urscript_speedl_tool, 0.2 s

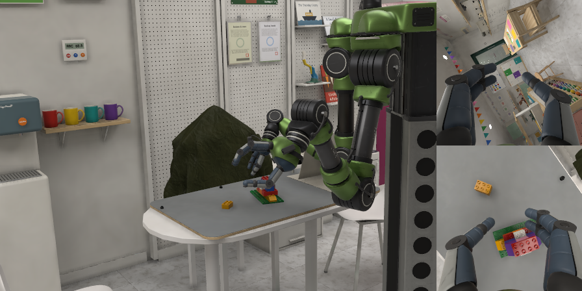R 125 537 2069, -47 87 11, 0 -13 99, 51, tips 0 -34 146, 12 34 147, -12 34 147. L 49 309 1179, -92 29 -26, 38 84 -39, 43, tips 0 30 145, 12 -29 146, -12 -29 146. Base. Camera 1422, -1 20 98, 100 4 0

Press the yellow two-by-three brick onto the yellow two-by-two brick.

speedl(in_tool([0.047, -0.021, 0.021, -0.34, 0.36, -1.20]), a=5) # right
rq_move(160) # right
set_thumb([0.000, -0.006, 0.000]) # right
set_index([0.000, 0.009, 0.000]) # right
set_middle([0.000, 0.009, 0.000]) # right
speedl(in_tool([0.000, 0.000, 0.000, 0.00, 0.00, 0.00]), a=5) # left
rq_move(168) # left
set_thumb([0.000, 0.000, 0.000]) # left
set_index([0.000, 0.000, 0.000]) # left
set_middle([0.000, 0.000, 0.000]) # left
set_base([0.000, 0.000, 0.00])
